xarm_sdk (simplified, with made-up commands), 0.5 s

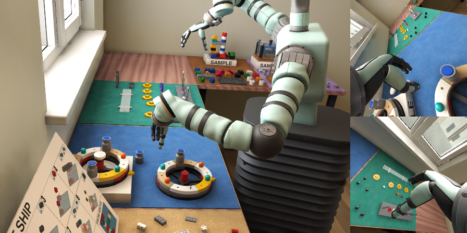R 447 -107 1056, 0 0 -100, 100 0 0, 81, tips 13 -10 103, 18 89 104, 3 90 105. L 441 366 845, 3 0 -100, -53 85 -2, 38, tips 13 -13 104, 18 -64 105, 3 -64 105. Base. Camera 162 1348 1428, 21 -88 -43, -96 -26 8
right.set_servo_cartesian([447.3, -107.4, 1055.9, -179.9, 0.1, 90.0])
right.set_gripper_position(850)
right.move_thumb(12.6, -10.3, 103.3)
right.move_index(17.8, 89.0, 104.3)
right.move_middle(3.4, 89.6, 105.3)
left.set_servo_cartesian([441.1, 365.7, 845.5, -179.1, 1.7, -148.1])
left.set_gripper_position(404)
left.move_thumb(12.9, -13.0, 104.1)
left.move_index(17.9, -63.9, 105.1)
left.move_middle(3.5, -64.0, 105.0)
base.move(0.0, 0.0, 0.0)

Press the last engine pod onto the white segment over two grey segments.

right.set_servo_cartesian([446.7, -107.7, 1055.7, -179.9, 0.0, 90.0])
left.set_servo_cartesian([501.4, 369.6, 818.4, -180.1, -0.2, -138.2])
left.move_thumb(12.7, -13.5, 104.2)
left.move_index(18.6, -63.6, 104.7)
left.move_middle(3.0, -63.5, 105.1)
